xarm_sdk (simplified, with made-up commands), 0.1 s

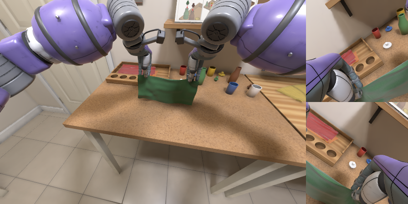R 605 -80 145, 0 0 -100, 100 -4 0, 0, tips 15 44 123, 21 55 126, 4 54 124, -12 51 122. L 613 96 145, 0 0 -100, -100 3 0, 0, tips 15 -44 122, 21 -57 124, 4 -56 124, -12 -53 122. Base. Head 8 42. Camera 213 11 361, 74 10 -67, 14 -99 0
right.set_servo_cartesian([605.3, -80.4, 145.0, -179.8, 0.0, 87.9])
right.set_gripper_position(0)
right.move_thumb(15.0, 44.2, 122.8)
right.move_index(20.6, 55.5, 125.6)
right.move_middle(4.2, 54.4, 123.9)
right.move_ring(-12.5, 50.6, 121.6)
left.set_servo_cartesian([612.5, 96.0, 145.2, -179.9, 0.0, -91.8])
left.set_gripper_position(0)
left.move_thumb(15.3, -44.3, 121.6)
left.move_index(21.2, -56.9, 124.3)
left.move_middle(4.1, -55.7, 123.6)
left.move_ring(-12.4, -53.2, 121.6)
base.move(0.0, 0.0, 0.0)
head.move(8.0, 42.0)

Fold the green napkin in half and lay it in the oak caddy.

right.set_servo_cartesian([606.3, -80.2, 144.8, -179.8, 0.0, 87.9])
right.move_thumb(16.3, 53.6, 119.1)
right.move_index(20.1, 46.0, 122.1)
right.move_middle(4.3, 52.8, 123.0)
right.move_ring(-12.5, 50.5, 121.6)
left.set_servo_cartesian([613.0, 96.1, 144.8, -179.9, -0.1, -91.8])
left.set_gripper_position(2)
left.move_thumb(16.2, -49.6, 119.7)
left.move_index(20.8, -51.2, 122.2)
left.move_middle(4.1, -55.3, 123.5)
left.move_ring(-12.4, -53.1, 121.6)
base.move(10.4, 24.2, 0.0)
